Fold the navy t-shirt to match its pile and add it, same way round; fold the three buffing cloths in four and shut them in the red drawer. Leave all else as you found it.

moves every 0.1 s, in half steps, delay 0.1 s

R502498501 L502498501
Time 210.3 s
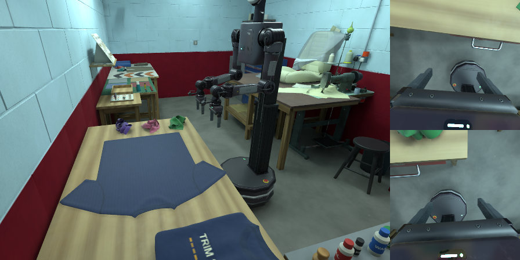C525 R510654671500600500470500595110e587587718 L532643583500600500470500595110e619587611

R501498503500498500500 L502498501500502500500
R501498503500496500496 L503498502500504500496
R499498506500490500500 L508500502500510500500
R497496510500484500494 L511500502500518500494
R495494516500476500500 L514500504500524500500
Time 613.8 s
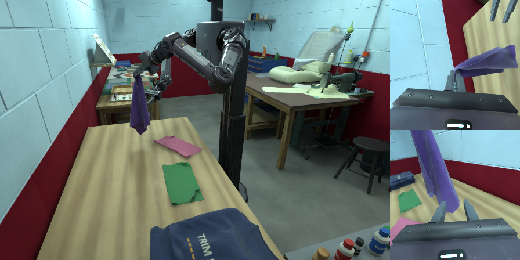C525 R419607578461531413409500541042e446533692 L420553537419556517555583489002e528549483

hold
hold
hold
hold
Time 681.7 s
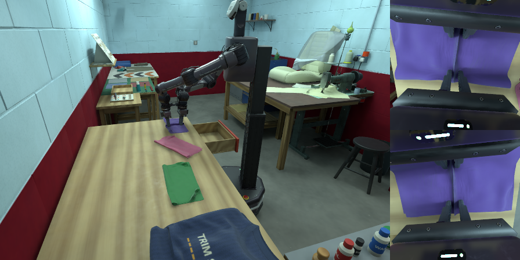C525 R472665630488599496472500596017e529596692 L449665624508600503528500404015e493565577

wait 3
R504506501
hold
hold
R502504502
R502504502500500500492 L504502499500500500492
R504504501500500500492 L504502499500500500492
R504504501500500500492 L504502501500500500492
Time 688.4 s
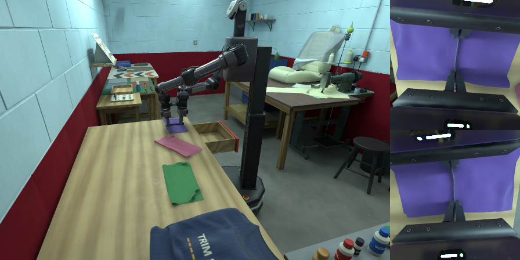C525 R471665630488599496472501596002e537601688 L449665624508600503528500404002e493565577

Re534514487
Re530512488
Re528510490
Re525506492
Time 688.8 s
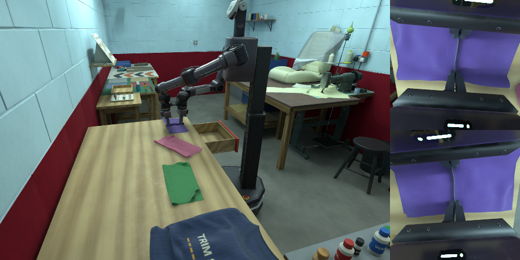C525 R471665630489599496472501596002e546604685 L449665624508600503528500404002e493565577

R504500503 L505500497
R504496503 L505496497
R502486500 L504486499
R502476500 L502474498
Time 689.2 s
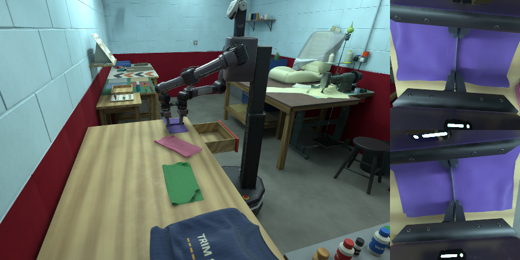C525 R472665630488599496472501596002e550606684 L450665624509600503528500404002e493564577

R504470501502500500500 L504468499
R504466499 L504466501
R504468501 L504468499
R502468502 L502468500
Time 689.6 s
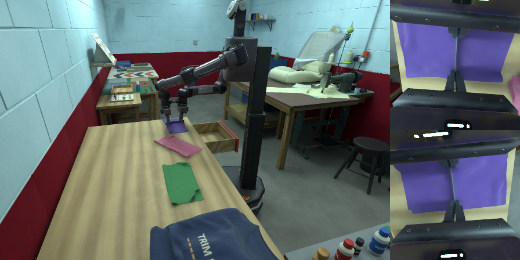C525 R472659630488599497472500596002e551606681 L450659624508600503528500404002e492562573

R502468500 L502468500
R502470500 L502468500
R502476500 L504476499
R502484500500502498500 L504484501
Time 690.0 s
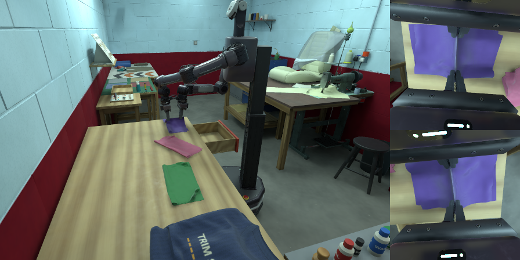C525 R472652630488599497472500596002e553606678 L450652623509600503528500404002e491559571

R502492502 L502492500
R502496500500500500500 L502496500
hold
R504500501
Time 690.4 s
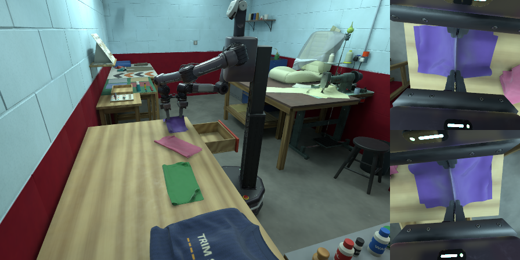C525 R472650630489599497473500596002e553606677 L450650623509600503528500404002e491559570

hold
hold
R502494502 L502492500
R502486502500500502500 L502486500e495486503
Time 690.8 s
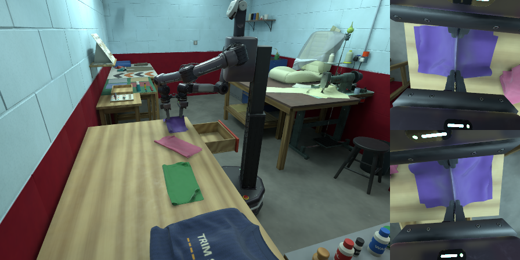C525 R472650630489599497473500596002e553606677 L450650623509600503528500404002e491559570

R502476500499500504500 L502476500e489476504
R504470501499500504500 L502470500498500502500e492470499
R502466500497500506500 L502464500e490468502
R502464500497500506500 L502462500e492464499
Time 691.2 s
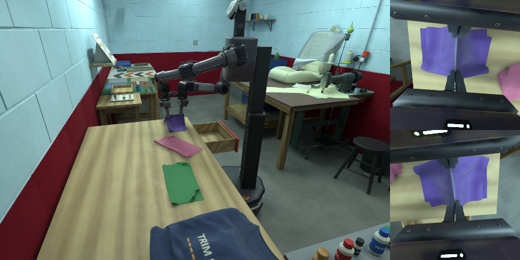C525 R472645630487599497473500596002e554606676 L450646623508600502528500404002e490554569

R502462500499500506500 L500462500e492464501
R502464500499500506500e504502501 L500462500e493466503
R504464503e503502505 L500464500e493466503
R504468503497500504500e501500504 L502466500e495466503
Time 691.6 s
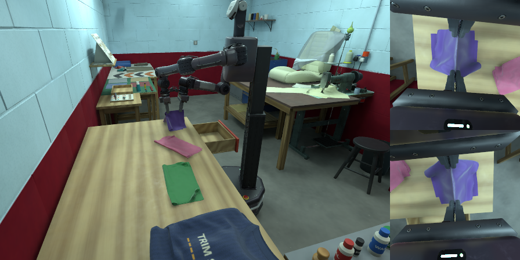C525 R472638630482598495472500596002e556606675 L449638624508600502528500404002e488546568

R504476501 L500474500e497472504
R504484501500500502500 L500484500e499482504
R502492500 L500492500e499492506
L500496500
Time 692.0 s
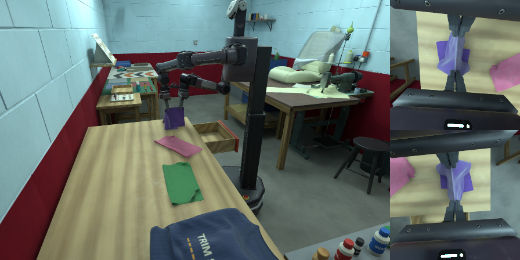C525 R472632630480598494472501596002e557606675 L450632624508600502528500404002e487540567

hold
hold
hold
hold
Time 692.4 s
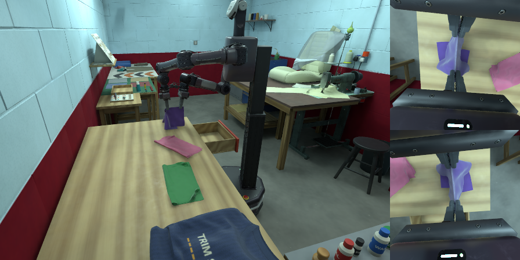C525 R472632630480598494472500596002e556606676 L449632624508600502528500404002e487540568

hold
L500500500500500500538
hold
hold
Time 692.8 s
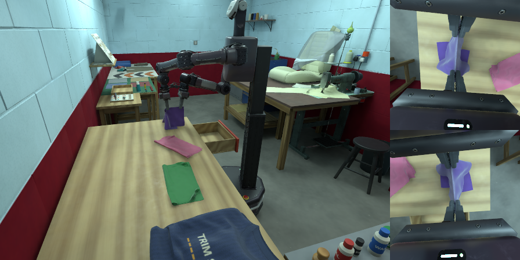C525 R472632630480598494472500596002e556606676 L449632624509600502528500404002e487540568

hold
L502498500
hold
hold
